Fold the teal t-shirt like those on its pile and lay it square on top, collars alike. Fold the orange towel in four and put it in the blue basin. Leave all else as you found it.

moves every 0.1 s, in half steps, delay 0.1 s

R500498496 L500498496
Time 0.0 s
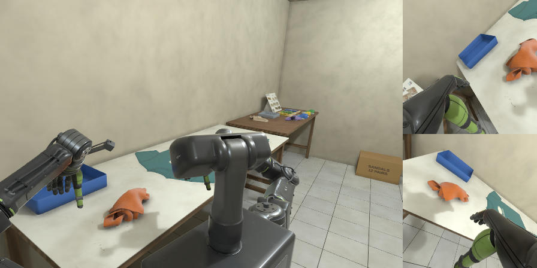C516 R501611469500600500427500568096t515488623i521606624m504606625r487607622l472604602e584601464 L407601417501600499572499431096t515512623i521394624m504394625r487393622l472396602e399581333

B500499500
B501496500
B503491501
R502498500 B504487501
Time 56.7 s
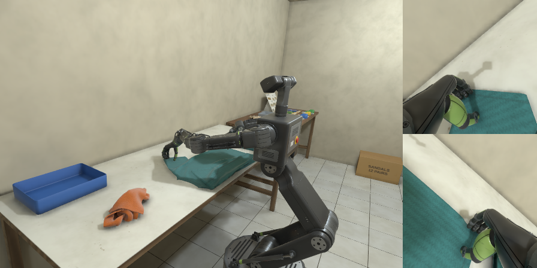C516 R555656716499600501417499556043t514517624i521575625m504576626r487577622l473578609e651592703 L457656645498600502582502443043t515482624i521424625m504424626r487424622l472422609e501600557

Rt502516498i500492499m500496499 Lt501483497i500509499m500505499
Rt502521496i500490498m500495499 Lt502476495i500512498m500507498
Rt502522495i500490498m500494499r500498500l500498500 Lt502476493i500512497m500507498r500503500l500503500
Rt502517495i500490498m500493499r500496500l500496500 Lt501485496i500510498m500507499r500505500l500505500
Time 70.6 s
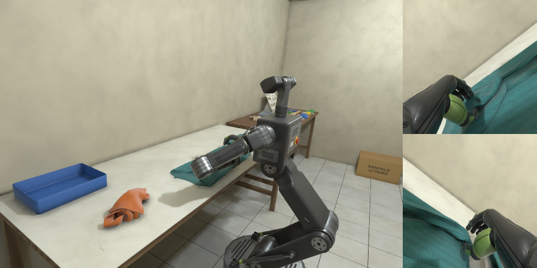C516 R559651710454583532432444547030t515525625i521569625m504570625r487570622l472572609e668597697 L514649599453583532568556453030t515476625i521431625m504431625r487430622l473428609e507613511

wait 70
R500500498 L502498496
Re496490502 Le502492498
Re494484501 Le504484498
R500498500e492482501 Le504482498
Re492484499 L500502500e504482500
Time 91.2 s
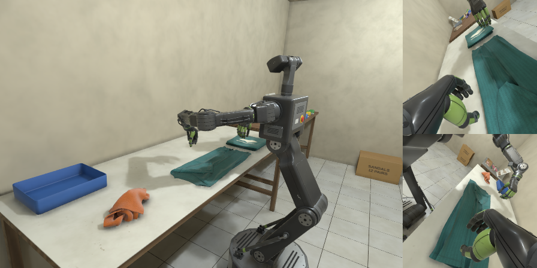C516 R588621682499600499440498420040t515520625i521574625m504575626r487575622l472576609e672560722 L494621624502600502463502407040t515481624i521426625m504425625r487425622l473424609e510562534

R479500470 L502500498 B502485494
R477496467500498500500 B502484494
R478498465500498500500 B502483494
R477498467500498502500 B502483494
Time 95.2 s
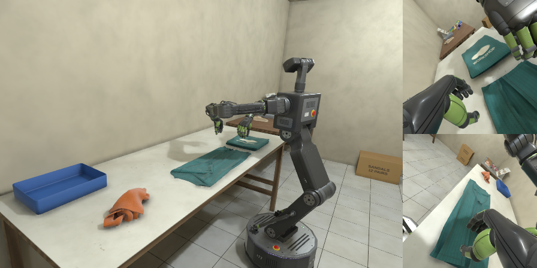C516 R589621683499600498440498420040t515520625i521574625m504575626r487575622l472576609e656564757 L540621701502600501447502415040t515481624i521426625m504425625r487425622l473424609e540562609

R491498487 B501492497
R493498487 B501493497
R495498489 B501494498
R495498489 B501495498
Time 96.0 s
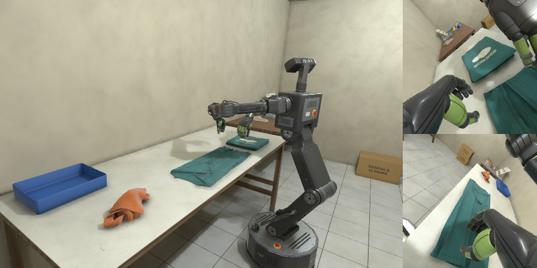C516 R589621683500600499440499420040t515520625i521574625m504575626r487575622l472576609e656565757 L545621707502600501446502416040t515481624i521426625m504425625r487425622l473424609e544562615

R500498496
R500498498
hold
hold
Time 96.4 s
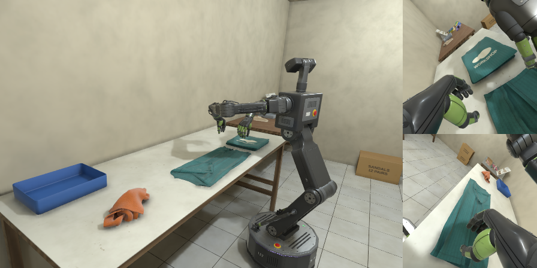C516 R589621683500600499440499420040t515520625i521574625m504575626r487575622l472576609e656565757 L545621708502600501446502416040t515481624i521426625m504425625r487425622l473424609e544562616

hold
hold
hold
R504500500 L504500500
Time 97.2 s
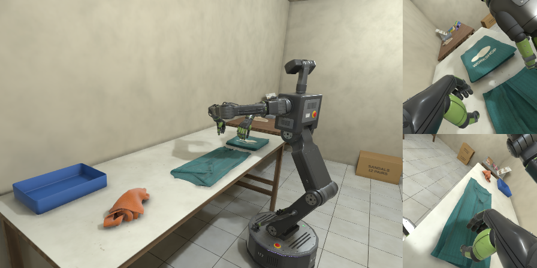C516 R589625683500600499440499420040t515520625i521574625m504575626r487575622l472576609e655567757 L545626708502600501446502416040t515481624i521426625m504425625r487425622l473424609e544565616

R504544500e500544498 L504544500e500544504
R502534500e498536500 L504534500e500536502
R502534500e498538500 L502534500e500538502
R504540498e498544498 L502538498e500544502
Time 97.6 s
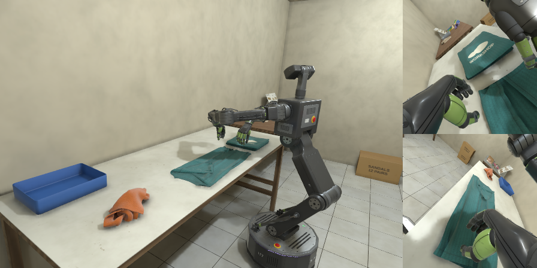C516 R589635683499600499440499420040t515520625i521574625m504575626r487575622l472576609e656577757 L545635708502600502446502416040t515481624i521426625m504425625r487425622l473424609e544573616

R504536498e498540498 L502536498e500542502
R502532500e498536500 L504532500e500538502
R502522500e498530500 L504522500e500532500
hold
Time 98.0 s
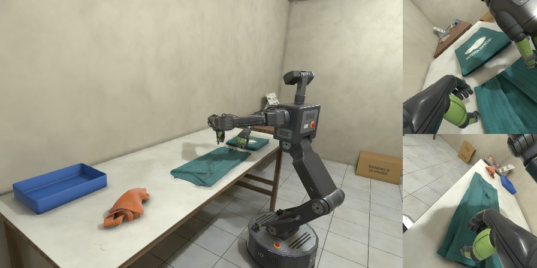C516 R589643683500600499440499420040t515520625i521574625m504575626r487575622l472576609e656585757 L545644708502600501446502416040t515481624i521426625m504425625r487425622l473424609e544582616

hold
hold
hold
hold
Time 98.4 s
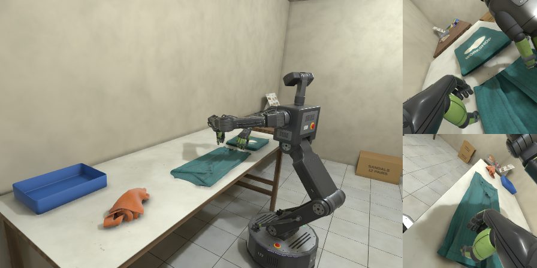C516 R589643683500600499440499420040t515520625i521574625m504575626r487575622l472576609e656587757 L545644708502600501446502416040t515481624i521426625m504425625r487425622l473424609e544584616

R502502498 L506500501
R504506498 L510504499
R504510498 L516508500
R504512498 L522512498
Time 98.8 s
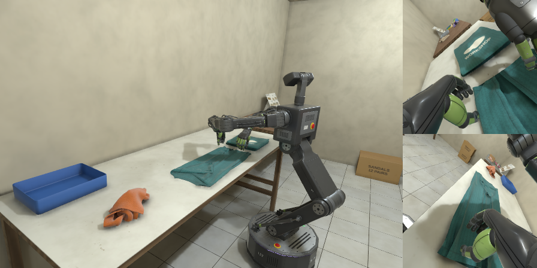C516 R589645683500600499440499420040t515520625i521574625m504575626r487575622l472576609e655588757 L546645708502600502446502416040t515481624i521426625m504425625r487425622l473424609e544584616

R504516498 L526516499
R504518498 L526518499
R504516498500498502500 L526516499
R504514498 L522512500
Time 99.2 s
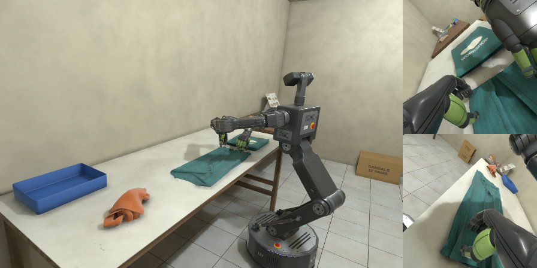C516 R589648683499600499440499420040t515520625i521574625m504575626r487575622l472576609e656590757 L551648708502600501446502416040t515481624i521426625m504425625r487425622l473424609e544586615

R502512500 L518510500500498502500
R502506500 L514506500
R502502498 L508502499
hold
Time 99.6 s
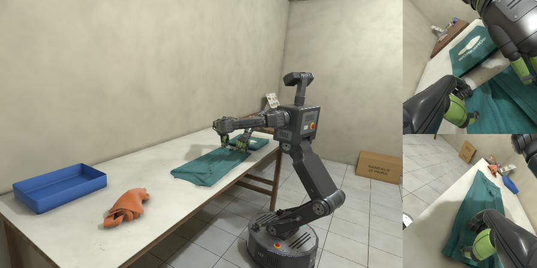C516 R589651682499600499441498420040t515520625i521574625m504575626r487575622l472576609e656592756 L555651707501600501447502415040t515481624i521426625m504425625r487425622l473424609e544586615

hold
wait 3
R506496503 L504496502
L506496503
hold
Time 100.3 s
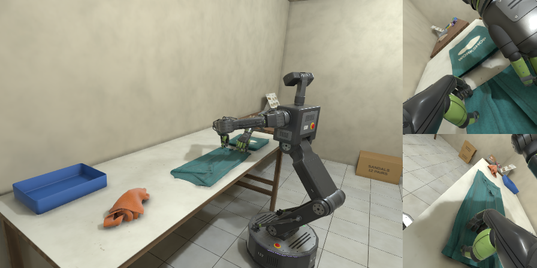C516 R590651683499600499441498420040t515520625i521574625m504575626r487575622l472576609e656592757 L555651708501600501447502415040t515481624i521426625m504425625r487425622l473424609e544586615

hold
hold
R502510500 L502508500
R502522500 L502520500
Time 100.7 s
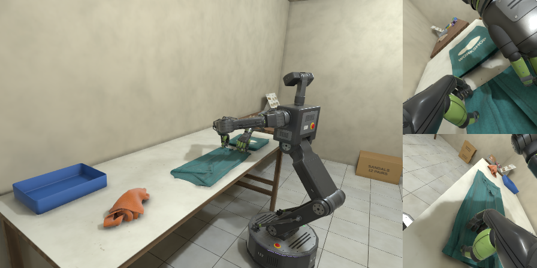C516 R590651683499600499441498420040t515520625i521574625m504575626r487575622l472576609e656592757 L555651708501600501447502415040t515481624i521426625m504425625r487425622l473424609e544586615

R502526500 L502526500
R504522500 L502522500
R504514498 L502512498
L502504498
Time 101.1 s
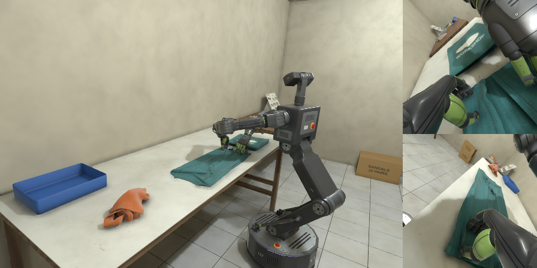C516 R590655683498600499441498420040t515519624i521574625m504574625r487575622l472576609e656594756 L555656708501600502447502415040t514481624i521426625m504426625r487425622l473424609e544588616

hold
Ri500501500
R504510502498500500500t501502500r500495500l500496500 Lt501499500r500503500l500503500
Rt501508499i500497500m500498500r500494500l500495500 Lt501492499i500503500m500502500r500506500l500505500
Rt501515497i500493499m500496499 Lt501486497i500506499m500504499r500505500
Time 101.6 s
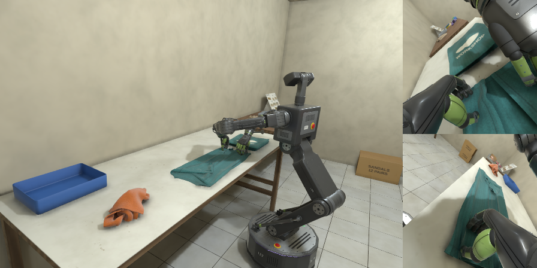C516 R589655683499600499441498420040t515519624i521574625m504574625r487574622l472576609e656595756 L555656708501600502447502415040t514481624i521426625m504426625r487426622l473424609e544589616

R504510500t502521495i500490498m500494498 Lt502482496i500509499m500505499l500503500
Rt502522495i499489498m500494499r500498500l501498500 Lt501483496i500510498m500505499r500502500l500503500
Rt502517495i499490498m500494499r500498500l500497500 Lt501487497i500509498m500505499r500503500l500503500
Rt501508499r500496500l500496500 Lt500494499i500506499r500504500l500504500
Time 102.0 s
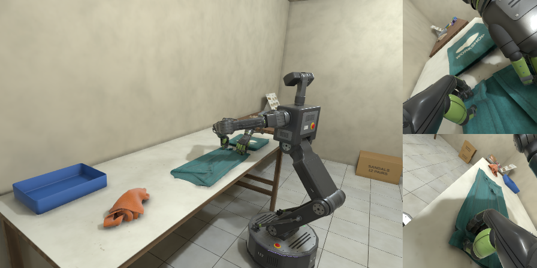C516 R589655682498600498441498420016t516536621i521567624m504569624r487569622l472571609e656595756 L555656708501600502447502415018t516465621i521433624m504431624r487431622l472429609e544589616

Ri500493499m500496500r500496500l500495500 Li500504500m500504500r500504500l500504500
Rt500500501r500496500 Lt500502501r500504500l500504500
Rt500503499i500493499m500496500r500496500l500496500 Lt500497500i500504500m500503500r500503500l500503500
Rt500502500r500496500l500497500 Lt500498500r500503500l500503500
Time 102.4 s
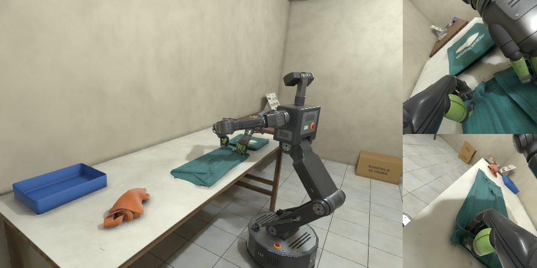C516 R589655682498600498441497420008t516542620i521564624m504565624r487564622l472566609e657595756 L555656708501600502447502415008t516460620i521437624m504435624r487436622l472434609e544589616

Rt501507498i500491498m501496499l500497500 Lt501491497i500507498m500504499r500503500l500503500
Rm501496499 Lt501493498r500503500
Rt502515493i500487496m501494498r500498500l500498500 Lt501488495i499509497m500505499l500502500
Rt502515493m500494498r500497500 Lr500502500l500502500
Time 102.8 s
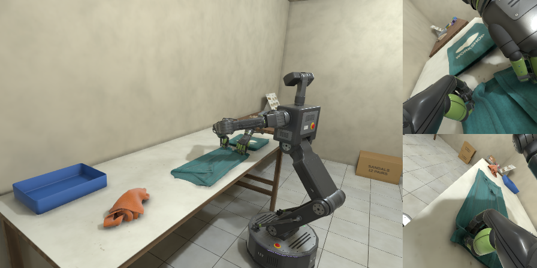C516 R589655682498600498441497420005t516542621i521562624m504563624r487561622l472562609e657595756 L555656708501600502447502415001t516456620i521441623m504439623r487439622l472438609e544589616

Rt502518491i499485495m500493498 Lt502484493i499512497m500506499
Rt502519491m500493498l500499500 Lt502483491i500513496r500502500l500502500
Ri499484495m500493498 Lt503481491i500514495m501507498r500502500l500502500
Rt502520491m500492498r500497499l500498500 Lt503480490i500515495m501507498r500503500l500503500
Ri500483494
Rt503521490m500491497r500496499l500498500 Lt502479489i499516494m500508497r500502500
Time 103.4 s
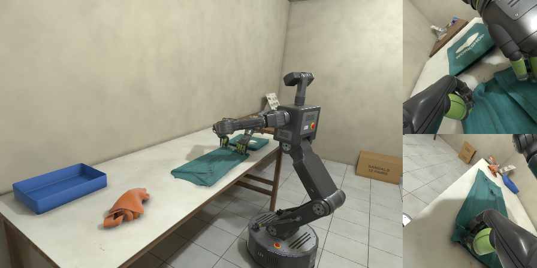C516 R589655682498600497441497420003t516543621i521562625m504561625r487559622l472560609e657595756 L555656708501600502447502415000t516455621i521441624m504441624r487443622l472442609e544589616

Ri499482494l500498500 Lm500508497r500502500l500502500
Rt502522489 Li499516494
Lt503478489
Ri500481493m501491497r501497500l501499500 Lm500508497
Rt503523489i500481493 Lr500501500
Rr501496499l500499500 Lt503477488i499517493m500509496l501501500
Rt502524488m501490496l500499500 Lr500501500
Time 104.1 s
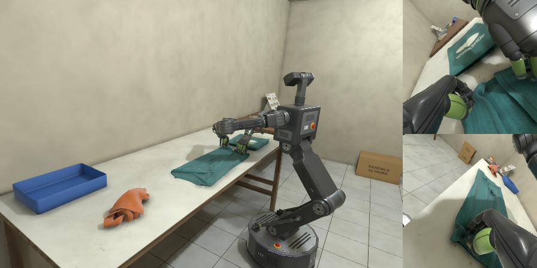C516 R589655682498600497441497420002t517543622i521561625m504560625r488557622l472557609e657595756 L555656708501600502447502415000t517455621i522441625m503443625r487446622l472444610e544589616

R506506503i499481493l500499500 L502500498r500501500
R506500503 L502494498i498518493
R506492503l500499500 L504486498m501508497
R508480503i497480492m500490496r500496499 L504476500
R508470505t502525487 L506466505t502477488r500501500l500501500
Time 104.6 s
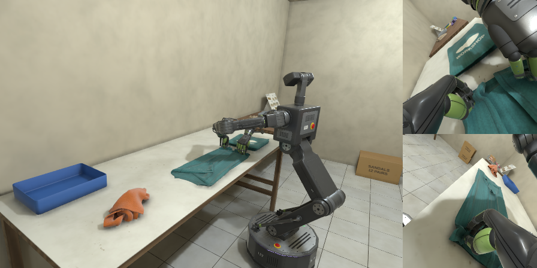C516 R589654683498600498441497420002t517542622i523560626m504559625r488557622l473556609e657595756 L555655708501600501447502415000t517454621i521441625m503445624r487447622l473445609e544588616

R508464505i498480492m500490496 L508462505m501506497
R507462507e501474508 L507462507i499519492
R509462511l500499500 L509464511r500501500e497486508
R512466515t503526487 L512466515e496486514
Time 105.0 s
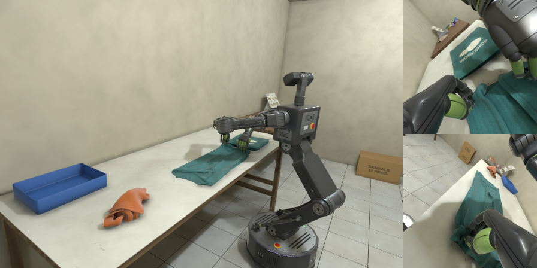C516 R591648684499600498441498420002t517542622i520560626m504558625r487555622l472555609e657590758 L555647709501600501447502415000t517454621i522441625m504446624r487448622l473446609e544586616

R514466518 L514466520e496484516
R514470520 L516468520t501477488
R514472520i499479492m501490496r500497500 L516472520
R514478518 L512478515l500501500
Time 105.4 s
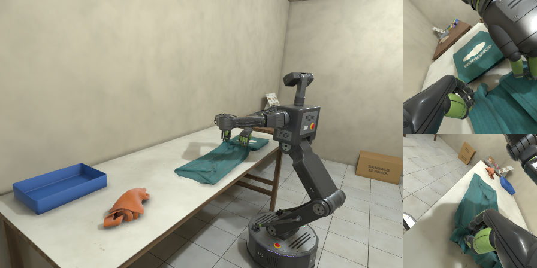C516 R593641688499600498441498420002t517542622i521561626m504558625r487555622l472554609e661586761 L558641713501600501447502415000t518454621i524441625m504446624r487448622l473446609e543583619

R511484513l500499500 L509484513m500506497
R507490507t502527486m500490495 L507490509
Ri498479491 Lr500501500
hold
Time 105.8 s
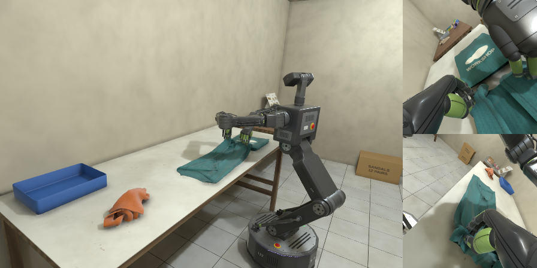C516 R595638691499600498441498420002t517542622i522560626m504558626r487554623l472554609e663584763 L560637716501600501447502415000t519454621i524441626m504447623r487448622l473447609e543582622

Rm501490495 Li496520492m501505498
hold
Lt501477487
Lt501476487
Ll500501500
hold
Lm501506498
L504496500
R506492503 L506490503i497521492r500501500
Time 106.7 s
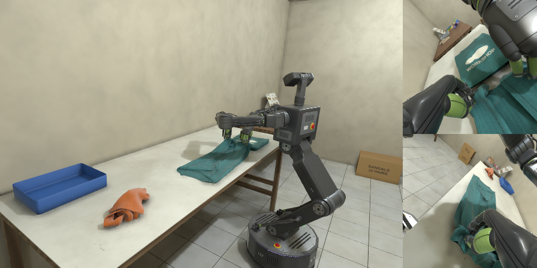C516 R595638691499600498441498420002t516542622i520560626m504557625r487553623l472553609e663584763 L560637716501600501447502415000t518454622i523441626m504448624r487449622l473448609e543582622

R507484507 L507484507m500506497
R511474513 L509476511t501475487
R512468515 L512468517i492519492m500507496r500501500l500501500
R516464520 L516462522
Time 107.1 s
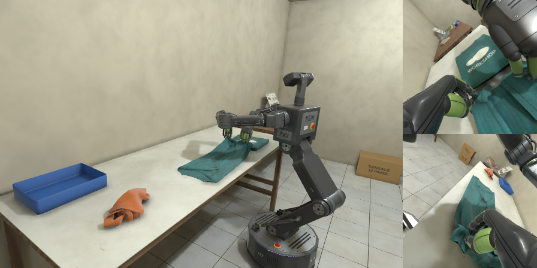C516 R596635692499600498441498419002t516542622i520560626m504557625r487553623l472553609e665583764 L560635717501600501447502415000t519452621i529444626m504448624r487450622l473448609e543581623

R519460524 L517460526
R519458528 L519458528t503479488i496520491
R521462526 L521462528i497521491
R523468529e529480515 L521466530
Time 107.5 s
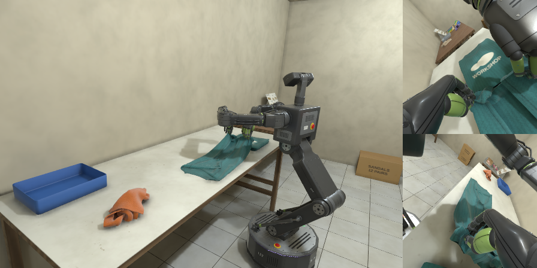C516 R599627697499600498441498420002t516542622i520560626m504557625r487553623l472553609e670579768 L564627723501600501447502415000t516450621i523443626m503447625r487451622l473449609e543578628

R523472531 L521472530e500486534
R523476531 L523476533t502478488i493518492e504484533
R523480533 L522480535
R526484535 L524484535
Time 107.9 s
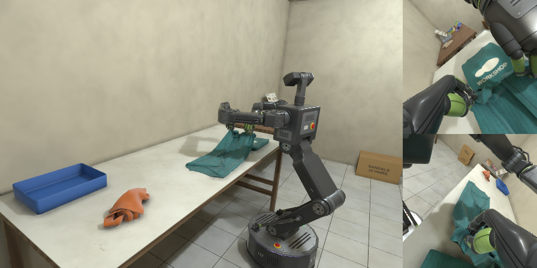C516 R603621704498600499441498419002t516542622i520560626m504557625r487553623l472553609e677575771 L568621730501600501447502416000t516450621i526444626m503447625r487451622l473449609e543575635

R526482539 L526480537502500500500i497521491m501509496r500501500l500501500
R528484539 L528482539
R530486539 L528484541
R530486541 L528486541t506478488i502524490m502510496r500501500l500501500
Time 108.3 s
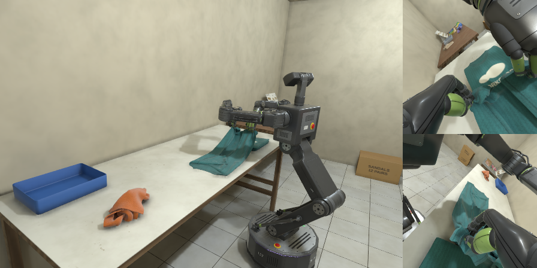C516 R608618712498600499441498420002t516542622i520560626m504557625r487553623l472553609e685575774 L573617738501600502447502415000t513449621i517441627m502446625r487451622l472449609e545574644

R528488541 L530488541
R528490541 L530492541e515490544
R528492539 L528492539m502508496r500501500l500501500e517490546
R528494539 L526494539i495513494e518496542
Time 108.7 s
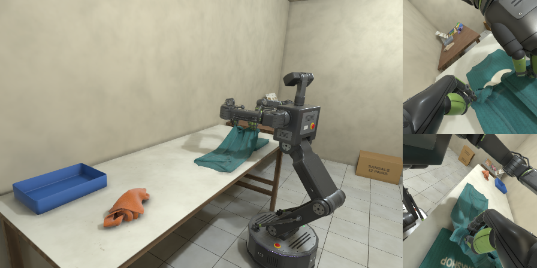C516 R615615723499600499441498419002t516542622i520560626m504557625r487553623l472553609e696576776 L579615749501600501447502416000t515440617i524453623m504452623r487452622l472450609e549571656

R528498537 L526498539t504488493m501504498e519500544
R526504539 L526504537e520498540
R526508539 L526508537
R526512537 L526512537r500496500l500496500
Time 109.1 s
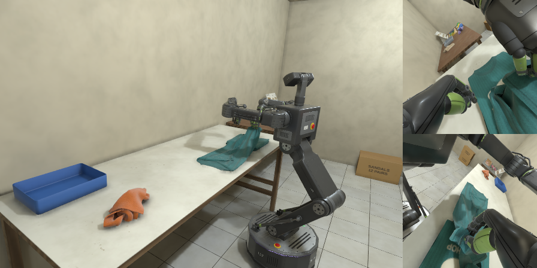C516 R620616730499600499441498419002t516542622i520560626m504557625r487553623l472553609e703577776 L584615756501600502447502416000t516440617i524452624m505453623r487453622l472451610e552571663

R526514537e534506500 L526514537
R524516537e534504500 L524518537
R524518535 L522520537t502493496i496509496m500502499
R524522535 L522520535t501501501i497505497m499500500
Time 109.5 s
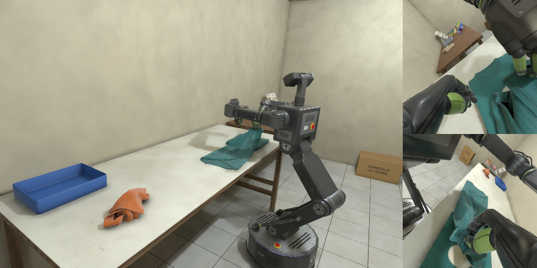C516 R625619739498600498441498419002t516542622i520560626m504557625r487553623l472553609e711579776 L590619765501600502447502415000t516439617i524452624m505453623r487449622l472448609e557573671

R522522535 L524518535t500509505i498501498m499497501
R523524533 L523522533t499515508i500497499m499495502e528508535
R523522533 L521524530t499515507i501497500
R521524532 L519524530t499515506i501498501
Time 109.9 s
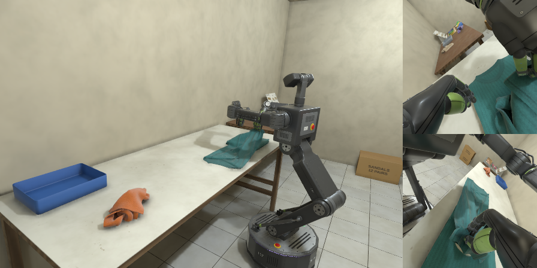C516 R630624747499600498441498419002t516542622i520560626m504557625r487553623l472553609e717581776 L595624773501600501447502415000t514440618i522450623m503452623r487449622l472447610e563576679

R521528530 L519530528t499516505i501500501m500498501
R521526528 L519526526t498514504i501501501m500499501
R521528528 L519528524500500500500
R517528524 L515526524i501500501
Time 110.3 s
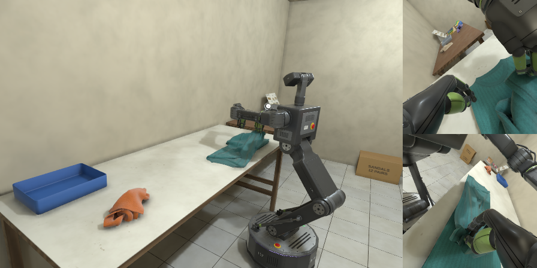C516 R635630754499600498441498419002t516542622i520560626m504557625r487553623l472553609e722584775 L599630780501600502447502416000t514442619i524450624m503451624r487449622l472447610e569579686

R514526522 L512524519t497512504
R510520515 L511520513
R509512509 L507514509
R506506503 L504506502t496511504i501499501
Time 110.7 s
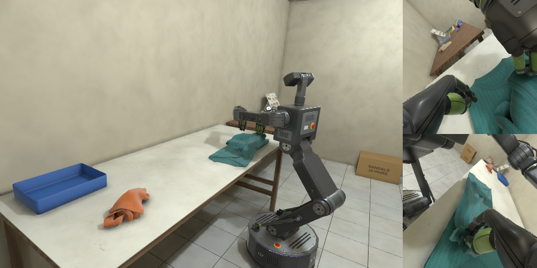C516 R638637760498600498441498419002t516542622i520560626m504557625r487553623l472553609e724586774 L602636785501600501447502416000t515443619i525451624m504452623r487449622l472447610e575583690

R502500500
hold
Lt496511503
hold
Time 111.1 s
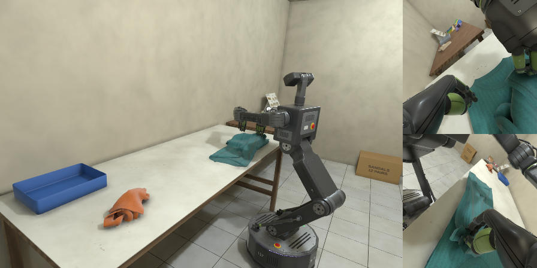C516 R639638760499600498441498419002t516542622i520560626m504557625r487553623l472553609e725586774 L602637786501600501447502416000t515444619i525451625m504453623r487449622l472447610e576584691

Lt495511503
Li501498501
Lm499496502
hold
hold
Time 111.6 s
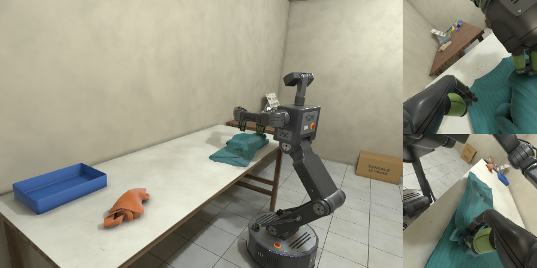C516 R639638760499600498441498419002t516542622i520560626m504557625r487553623l472553609e725586774 L602637786501600502447502416000t515445618i526450626m503453623r487449622l472447610e576584691

L501496494t495511503i501498500m498496502l500499500
L499494492t495515504i501496501m499492502r500497500l500497500
L499490488t495521504i501494501m499488502r500493500l500493500
L500488484i502489502r500498498l501495500
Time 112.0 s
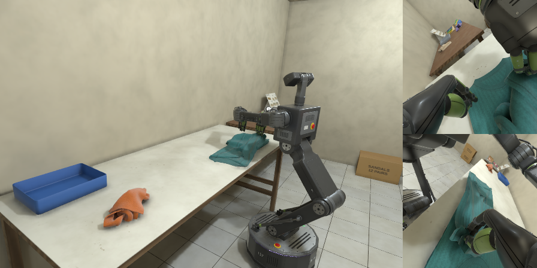C516 R639637760499600498441498419002t516542622i520560626m504557625r487553623l472553609e725586774 L602637785501600502447502416000t514447618i526450626m503452623r487448622l472445609e576583691

L500488482t495525504i503486501m499486502r500488500l501492500
L498488480t499510502i501490501m500493501r500493500l500494500
L498490478t501513501i498486499m501487500r501489500l499488500
L498490478t502504501i497493499m501495500r500495500l500493500
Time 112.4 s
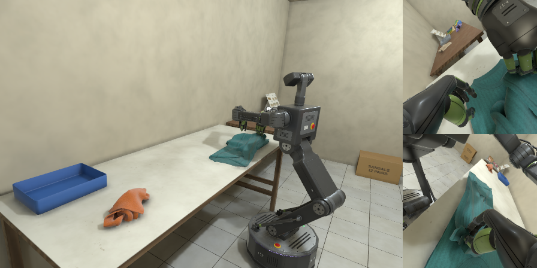C516 R639637760499600498441498419002t516542622i520560626m504557625r487553623l472553609e725586774 L602635781501600502447502416018t510471623i527438627m502437625r487437622l473437610e572582688

L500492480t503512501i498486499m501488500r500490500l500487500
L498494480t502504500i498495499m501496500r500494500l500495500
L500496480t502509501i498490500m501491500r500489500l500490500
L500498478t501504501i498496500m500496500r500494500l500496499
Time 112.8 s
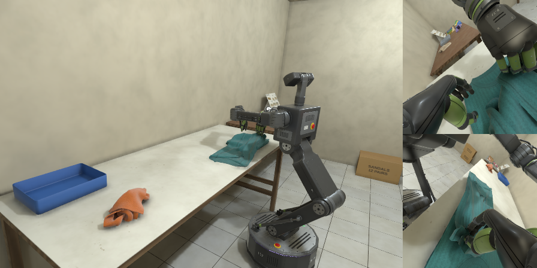C516 R639637760499600498441498419002t516542622i520560626m504557625r487553623l472553609e725586774 L602634777501600502447502415040t513481623i524426626m504426625r488427621l472424610e567581684

L500498478t501506501i498493500m500493500r500492500l500493499
L498498478t501504500m500496500
L500500478t501504500i499496500m500496500r500495500l500496500
L500502480t501504500i500496500m500496500r500496500l500496500
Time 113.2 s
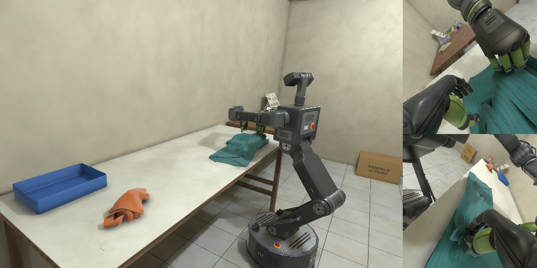C516 R639637760499600498441498419002t516542622i520560626m504557625r487553623l472553609e725586774 L602634773501600502447502416053t514487624i522419626m504419625r488419621l472417609e564581680

L500502482t501503500i499497499
L502502482t501503500r500497500l500497500
L502502484
L499500488
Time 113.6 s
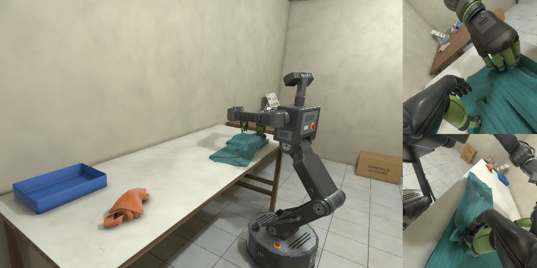C516 R639637760499600498441498419002t516542622i520560626m504557625r487553623l472553609e725586774 L602635770501600502447502415059t515490624i521416625m504416625r487416621l472413609e562581679

hold
hold
L500498498
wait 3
L498498496
L499498494
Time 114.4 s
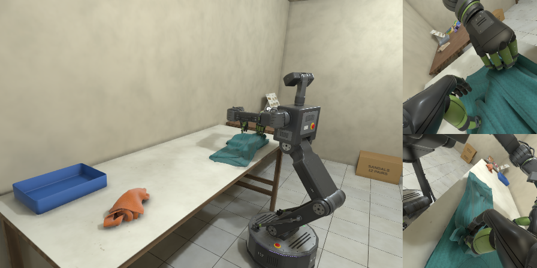C516 R639637760499600498441498419002t516542622i520560626m504557625r487553623l472553609e725586774 L602635769501600501447502416060t515491624i521416625m504416625r487415621l472413609e562581678

hold
hold
hold
L498502498
L498506498
